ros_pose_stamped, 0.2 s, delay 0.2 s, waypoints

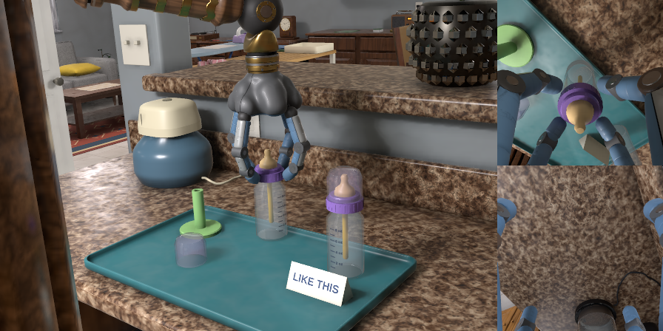R 579 -670 265, 0 0 -100, -5 -100 0, 195, tips 0 -110 179, 109 0 179, 0 109 179, -109 0 179. L 715 -38 141, 0 0 -100, 93 -36 0, 65, tips 0 43 178, 42 -1 178, -1 -42 178, -43 1 178. Camera -291 -366 468, 90 33 -29, 33 -94 -6
right_pose: {position: {x: 0.5791, y: -0.6701, z: 0.2648}, orientation: {x: -1.000, y: 0.023, z: 0.000, w: 0.002}}
right_gripper: {position: 0.1954}
right_thumb: {thumb_x: 0.0000, thumb_y: -0.1096, thumb_z: 0.1789}
right_index: {index_x: 0.1094, index_y: 0.0000, index_z: 0.1790}
right_middle: {middle_x: 0.0000, middle_y: 0.1094, middle_z: 0.1790}
right_ring: {ring_x: -0.1094, ring_y: 0.0000, ring_z: 0.1790}
left_pose: {position: {x: 0.7152, y: -0.0376, z: 0.1411}, orientation: {x: 0.824, y: 0.567, z: 0.000, w: 0.002}}
left_gripper: {position: 0.0654}
left_thumb: {thumb_x: 0.0000, thumb_y: 0.0429, thumb_z: 0.1781}
left_index: {index_x: 0.0422, index_y: -0.0010, index_z: 0.1780}
left_middle: {middle_x: -0.0011, middle_y: -0.0422, middle_z: 0.1783}
left_ring: {ring_x: -0.0433, ring_y: 0.0011, ring_z: 0.1778}

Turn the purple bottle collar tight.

right_pose: {position: {x: 0.5791, y: -0.6697, z: 0.2648}, orientation: {x: -1.000, y: 0.023, z: -0.001, w: 0.001}}
left_pose: {position: {x: 0.7152, y: -0.0376, z: 0.1411}, orientation: {x: 0.585, y: 0.811, z: -0.002, w: -0.001}}
left_gripper: {position: 0.0684}
left_thumb: {thumb_x: 0.0000, thumb_y: 0.0441, thumb_z: 0.1790}
left_index: {index_x: 0.0442, index_y: -0.0007, index_z: 0.1780}
left_middle: {middle_x: -0.0003, middle_y: -0.0442, middle_z: 0.1792}
left_ring: {ring_x: -0.0451, ring_y: -0.0001, ring_z: 0.1785}
